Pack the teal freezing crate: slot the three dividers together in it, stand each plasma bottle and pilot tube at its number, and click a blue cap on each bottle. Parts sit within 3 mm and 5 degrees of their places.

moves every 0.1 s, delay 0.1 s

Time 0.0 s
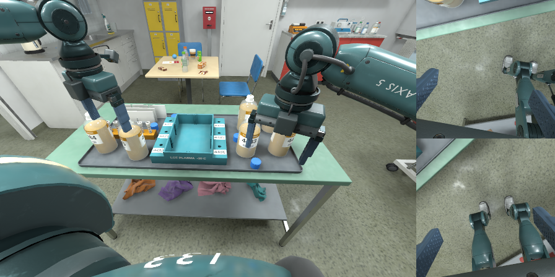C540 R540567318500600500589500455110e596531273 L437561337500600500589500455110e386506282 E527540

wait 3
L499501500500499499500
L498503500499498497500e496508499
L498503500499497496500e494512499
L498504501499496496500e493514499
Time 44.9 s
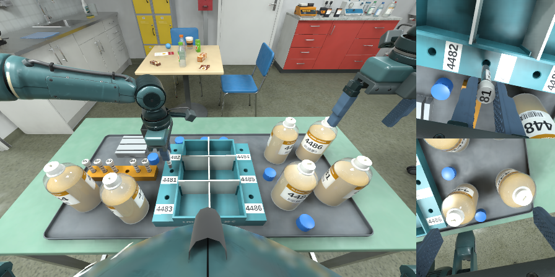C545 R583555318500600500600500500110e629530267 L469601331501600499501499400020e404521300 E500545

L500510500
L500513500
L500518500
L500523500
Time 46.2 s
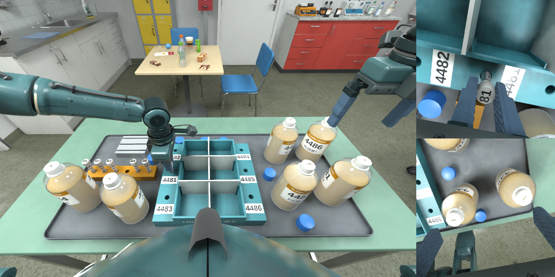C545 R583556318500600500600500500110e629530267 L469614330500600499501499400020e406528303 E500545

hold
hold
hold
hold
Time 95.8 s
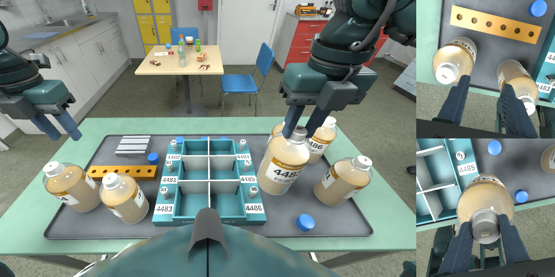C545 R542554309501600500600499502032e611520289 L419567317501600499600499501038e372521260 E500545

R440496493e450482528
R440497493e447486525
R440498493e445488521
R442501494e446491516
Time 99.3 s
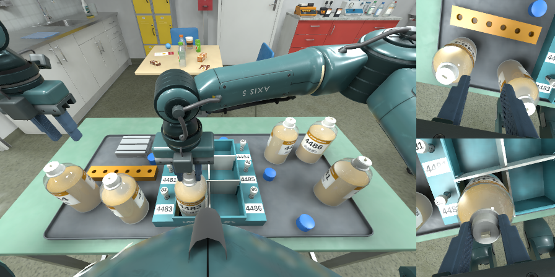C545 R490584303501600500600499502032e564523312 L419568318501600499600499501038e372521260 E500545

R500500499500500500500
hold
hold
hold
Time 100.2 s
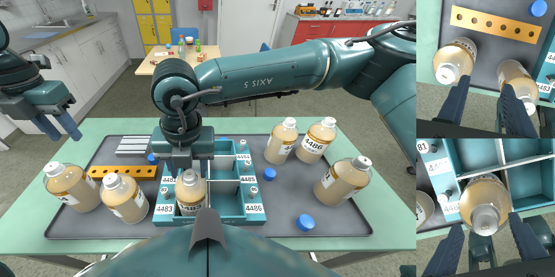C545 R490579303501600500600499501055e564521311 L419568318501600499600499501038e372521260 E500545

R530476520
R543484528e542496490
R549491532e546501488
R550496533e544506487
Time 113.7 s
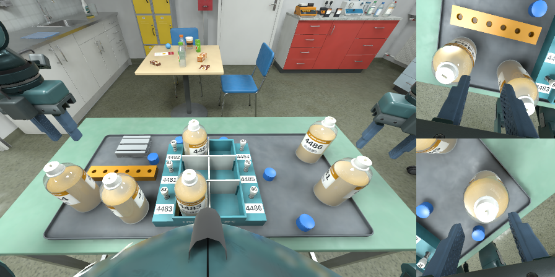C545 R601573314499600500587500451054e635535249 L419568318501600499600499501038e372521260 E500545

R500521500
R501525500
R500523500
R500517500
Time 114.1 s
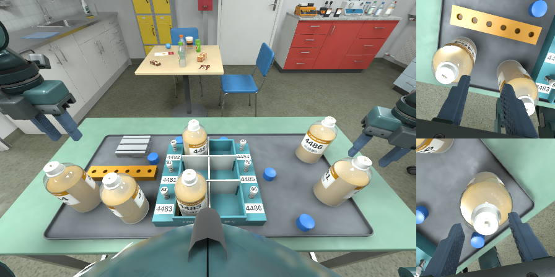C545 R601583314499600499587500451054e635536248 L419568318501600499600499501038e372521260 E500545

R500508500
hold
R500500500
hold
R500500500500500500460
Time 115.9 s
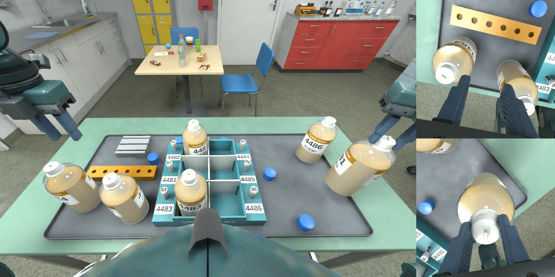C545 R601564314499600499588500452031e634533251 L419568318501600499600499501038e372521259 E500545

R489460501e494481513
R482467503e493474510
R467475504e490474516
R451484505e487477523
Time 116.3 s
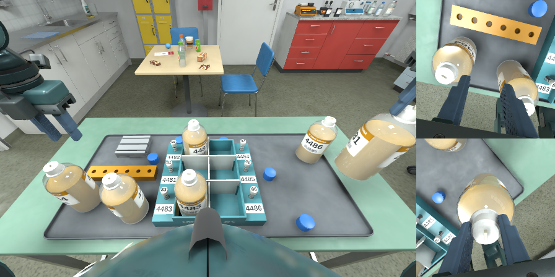C545 R597546315499600499588500452031e631524257 L419568317501600499600499501038e372521259 E500545

R442492506e483478528
R439495507e479477530
R438497507e475477532
R438498506e471478533
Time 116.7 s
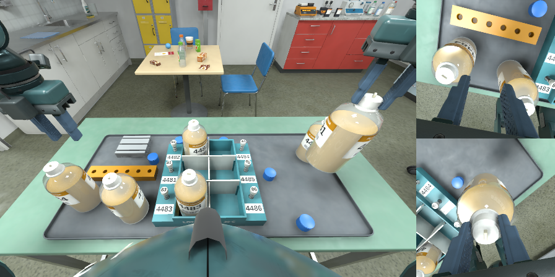C545 R574542317499600499587500452031e624514269 L419567317501600499600499501038e372521260 E500545

R439498506e467479533
R439497507e463480532
R439497507e459482531
R438498507e456484529
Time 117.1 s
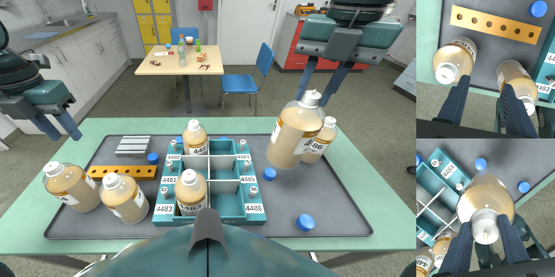C545 R547542320500600499587500452031e610505283 L419567318501600499600499501038e372521260 E500545

R438498507e452485527
R439497507e450488524
R439497507e447491520
R439499507e446494517
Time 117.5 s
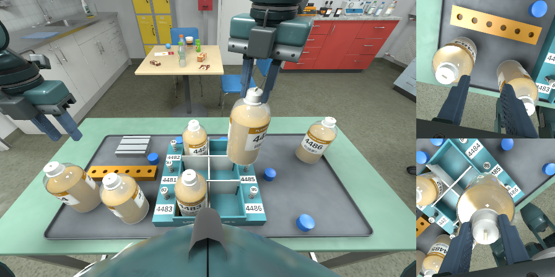C545 R521542323500600499587499451031e589499295 L419568318501600499600499501038e372521260 E500545

R441503507e447497514
R447509506e452502511
R462524505e466510510
R477535504e482515510
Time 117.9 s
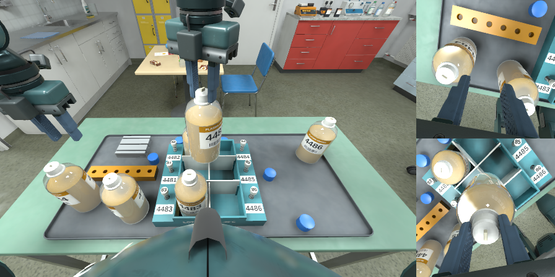C545 R496544325500600499587499451031e566498301 L419568318501600499600499501038e372521260 E500545

R491533502e493514508
R498523500e499509505
R501510500e501504502
R501501500e501501500
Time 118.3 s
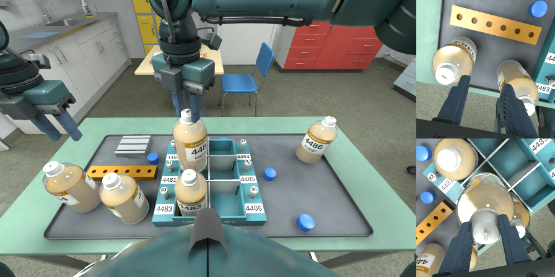C545 R490558326500600500587500451031e561503305 L419568317501600499600499501038e372521259 E500545

Re501500500
hold
hold
R500503500
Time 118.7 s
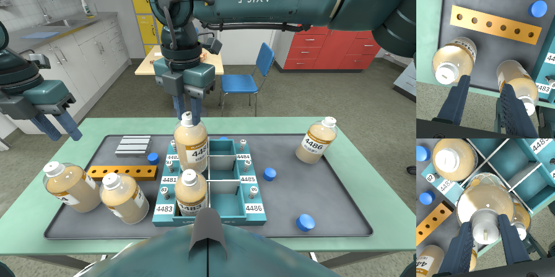C545 R490559327500600500587500451031e561504305 L419568318501600499600499501038e372521259 E500545

R500510501
R500518500
R501523500
R500527499
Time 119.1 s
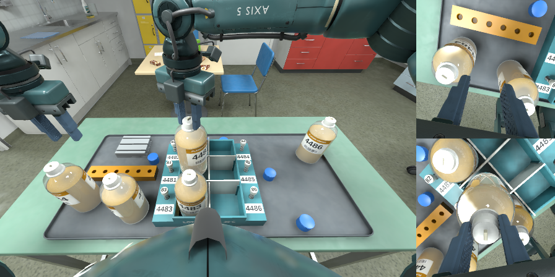C545 R490564327500600500587500451031e562506306 L419568317501600499600499501038e372521259 E500545

R500528499e499511504
R500528499e498510504
R500523500e498510504
R500515499e499508503
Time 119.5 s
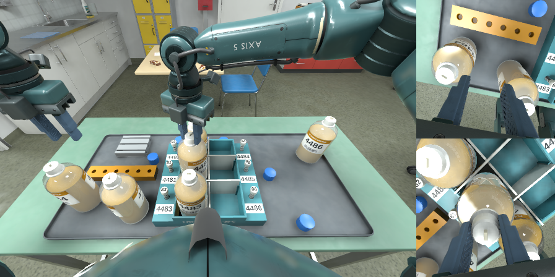C545 R490577327500600500587500451031e561511308 L419568317501600499600499501038e372521259 E500545

R500508499e499504501
R500503499e499500500
R500500500
R500499500
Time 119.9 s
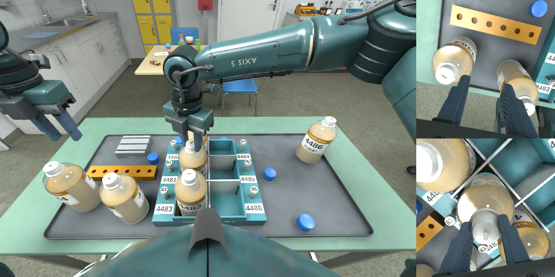C545 R490583327500600500587500451031e561514309 L419568317501600499600499501038e372521259 E500545

R500500499
R500499499
hold
hold
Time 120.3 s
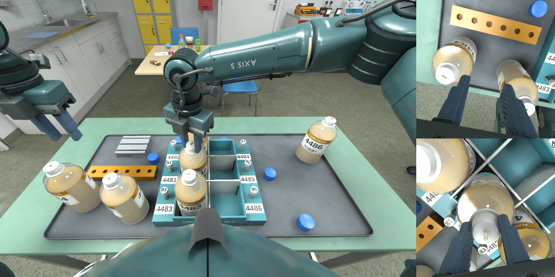C545 R490584327500600500587500451031e561514309 L419568318501600499600499501038e372521260 E500545

R500500500500500500523
hold
hold
L500500500
hold
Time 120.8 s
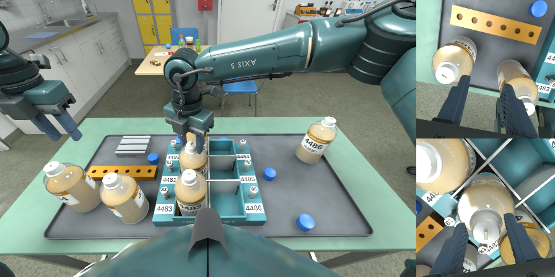C545 R490584327500600500587500451049e561514310 L419568318501600499600499501038e372521260 E500545

hold
R500495499
R500486500
R502477501
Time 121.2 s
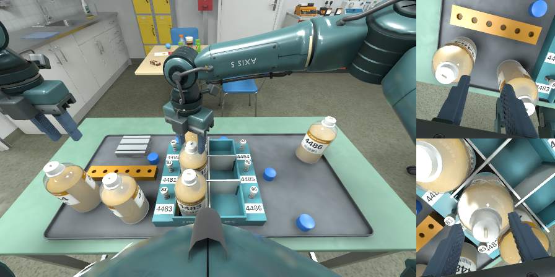C545 R490582327500600500587500451054e561514309 L419568317501600499600499501038e372521260 E500545

R505470501
R517470504
R533476509
R547485513
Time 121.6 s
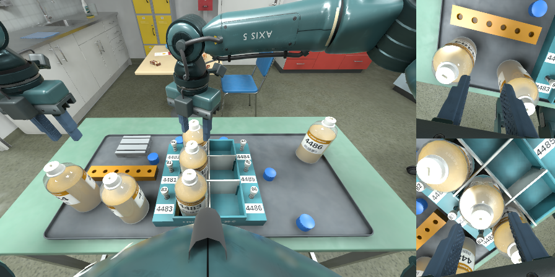C545 R495570328500600500587500451054e565509307 L419568318501600499600499501038e372521260 E500545

R554492514e544498489
R557496515e545500486
R557497515e543503485
R557498515
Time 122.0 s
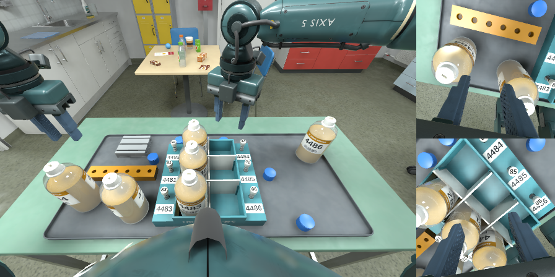C545 R519567334499600500587500451054e583508303 L419568318501600499600499501038e372521260 E500545

R557499515
R557500515
R557499515
R557499515e527506481
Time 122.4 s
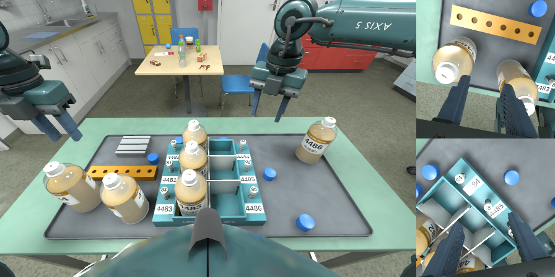C545 R543567341499600500587501451054e600512295 L419568317501600499600499501038e372521260 E500545

R556499515e523505482
R556498515e520506483
R557499515
R557499515
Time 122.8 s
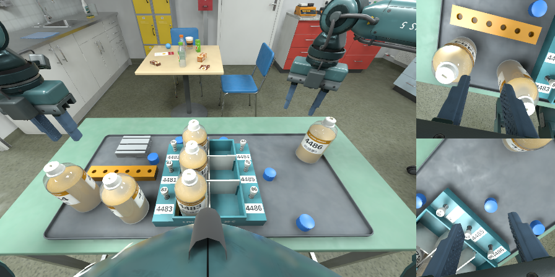C545 R568566347499600500587501451054e611515288 L419568317501600499600499501038e372521260 E500545

R557500515
R555503515
R552509514
R541513511
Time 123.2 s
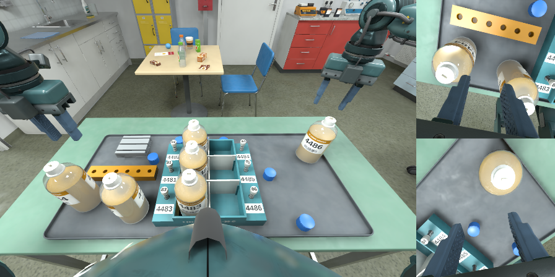C545 R592566354499600500587501451054e616519284 L419567318501600499600499501038e372521260 E500545

R525516507e502504499
R511513503
R503506501
hold
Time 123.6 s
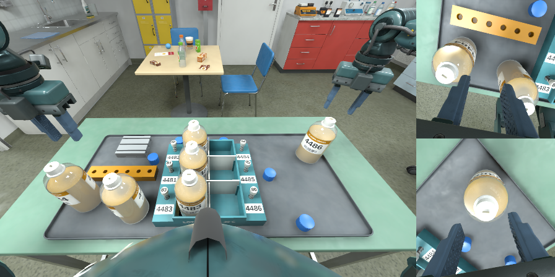C545 R602573356499600500587501451054e617522283 L419568318501600499600499501038e372521260 E500545

hold
R500506500
R500514500
R500522500
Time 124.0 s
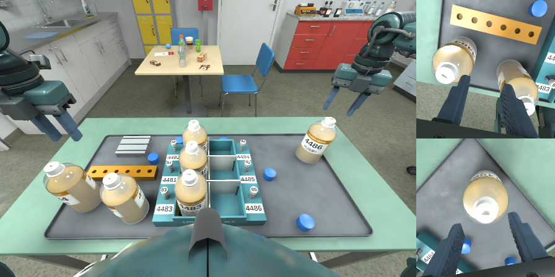C545 R602575356499600500587501451054e617522283 L419568317501600499600499501038e372521260 E500545

R500525500
R500523500
R500517500
R500509501
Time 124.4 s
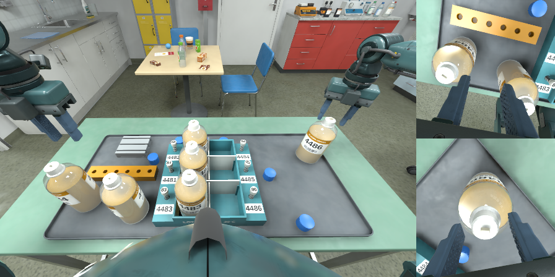C545 R602584356499600500587501451054e618526283 L419568317501600499600499501038e372521260 E500545

hold
hold
hold
R500499500500500500460
R500499500500500500460
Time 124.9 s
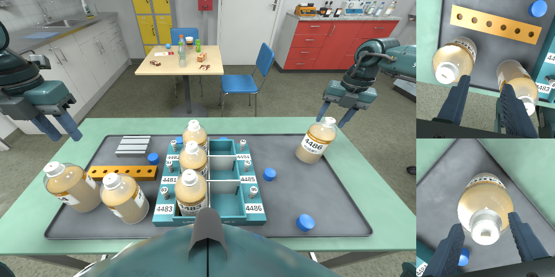C545 R602586357499600500587501451054e618527284 L419568317501600499600499501038e372521260 E500545

R500500500500500500460
R500500500500500500460
hold
hold
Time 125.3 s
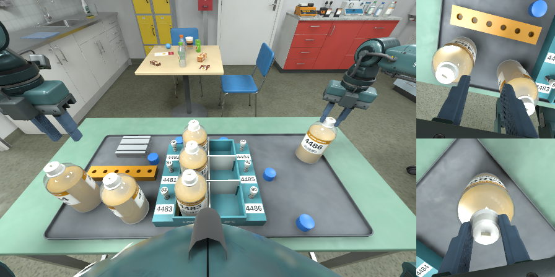C545 R602586357499600500587501451032e618527284 L419568317501600499600499501038e372521260 E500545

R500495500
R500487500
R495473498
R487459493
R476454486
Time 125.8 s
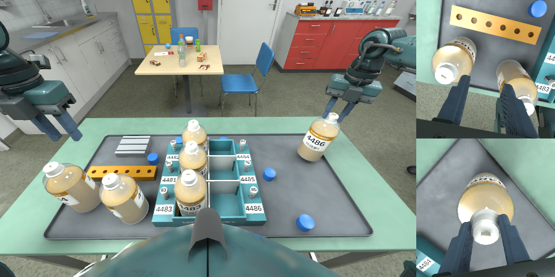C545 R601579356499600499587500451032e618525283 L419568317501600499600499501038e372521259 E500545

R465460479e502483490
R457471474e502485491
R454481471e501488493
R452485471
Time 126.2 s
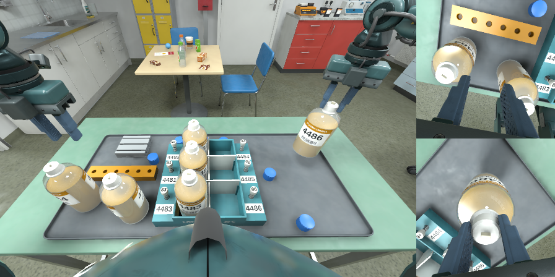C545 R585565346500600500587500451032e619518280 L419568317501600499600499501038e372521259 E500545

R451489470
R450489470
R450490470
R450489471e488486508
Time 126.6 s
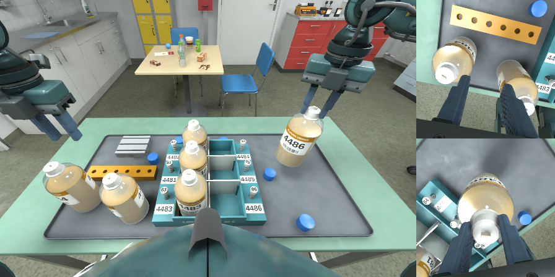C545 R565560333500600500587500451032e617515280 L419567317501600499600499501038e372521259 E500545

R450489471e484483510
R451490471e481482511
R451490471e477482513
R450490471e473481514
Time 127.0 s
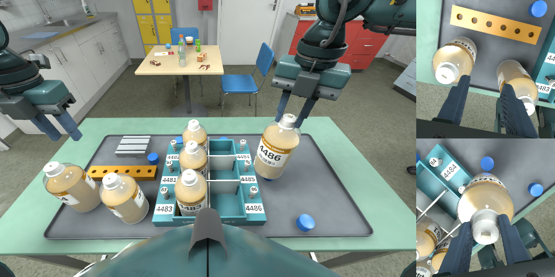C545 R544557321500600500587500451032e610508284 L419568317501600499600499501038e372521260 E500545

R450491470e470481514
R451494471e467482514
R454499473e465484514
R463505478e471489511
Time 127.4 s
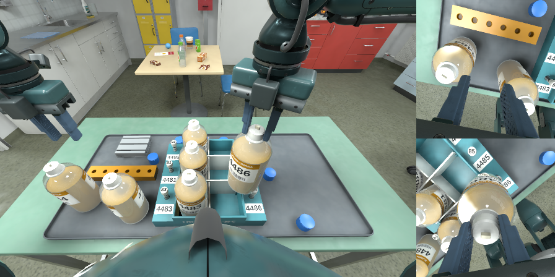C545 R523555308500600500587500451032e597500291 L419567317501600499600499501038e372521260 E500545

R478511487e481496508
R490510495
R497504499
hold
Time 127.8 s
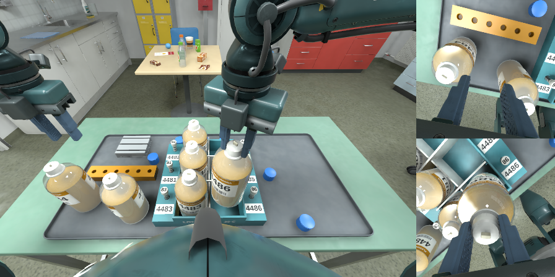C545 R514559303500600500587500451032e588498295 L419567317501600499600499501038e372521259 E500545

R500498500
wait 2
R500503500
R500509500
R500517499
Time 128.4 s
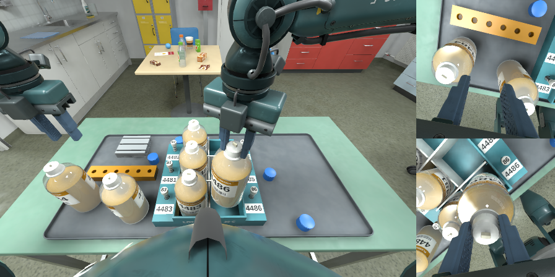C545 R514560303500600500587500451032e588498295 L419568317501600499600499501038e372521260 E500545

R500523499
R500527499500500500500
R500529500e496509507
R500527499
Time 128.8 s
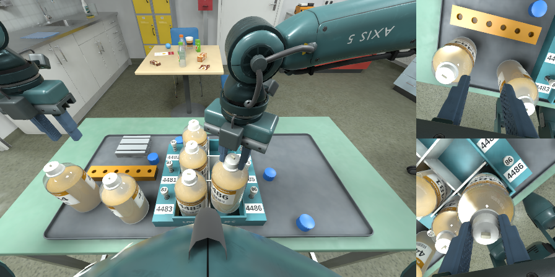C545 R514571303500600500587500451032e587503298 L419568317501600499600499501038e372521259 E500545

R500523499
R500516499
R500508500
R500502500
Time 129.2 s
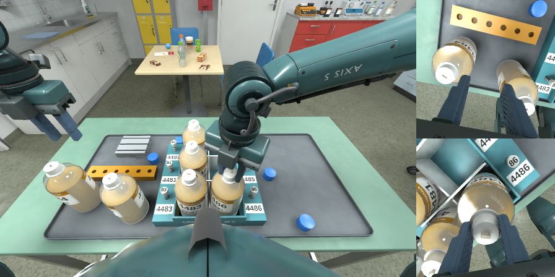C545 R514582303500600500587500451032e586507301 L419568317501600499600499501038e372521259 E500545

R500500500
R500500500
R500500500
hold
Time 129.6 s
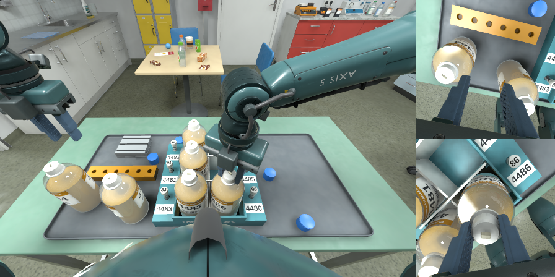C545 R514584303500600500587500451032e586508301 L419568317501600499600499501038e372521259 E500545

hold
R500501499500500500523 L500500500500500500516
hold
hold
hold
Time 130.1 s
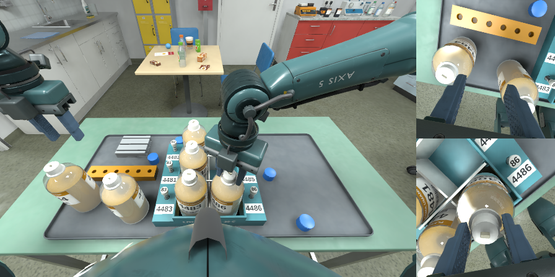C545 R514584303500600500587500451044e585508302 L419568318501600499600499501051e372521260 E500545

hold
hold
R500495500 L503497498
R500487500 L509493494
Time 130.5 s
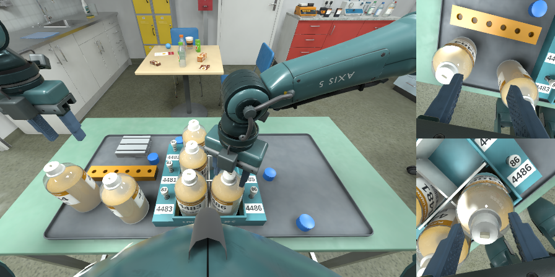C545 R514585303500600500587500451055e585508302 L419568318501600499600499501054e372521260 E500545

R502478501 L520494486
R504471501 L533501477
R514469503500497500500e515489486 L541509472
R529472507500494500500e530494480 L543515471e508489512
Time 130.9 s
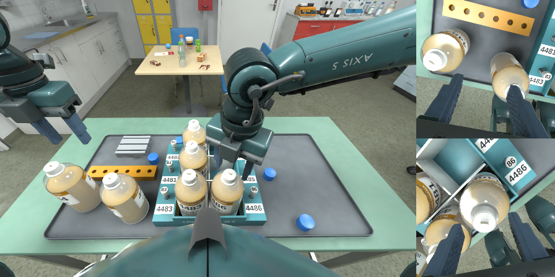C545 R515576303500600500587500451055e588505299 L428566312501600499600499501054e373519261 E500545

R542478510500491500500e541503476 L536518476e509490513
R550485511500489500500e545511473 L523518485
R553489512500488500500e544515471 L511514493
R554491512500487499500e540517470 L504506497
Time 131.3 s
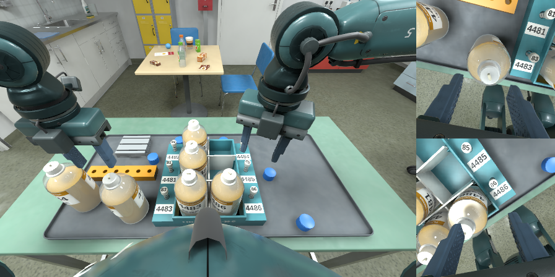C545 R531566307499600500593501462055e604505289 L442573302501600499600499501054e376515266 E500545

R554492512500487499500e535519470
R554493513500488499500e530519470 L500500500
R555493514500488499500e526518470
R555494513500487499500e522517472
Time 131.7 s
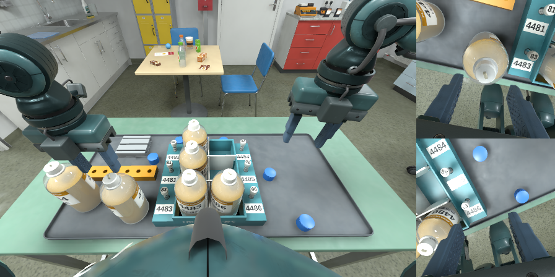C545 R555562312499600500598501481055e620513275 L444575301501600499600499501054e376515267 E500545

R553498513500488499500
R550503512500490499500
R540509510500493499500
R525513507
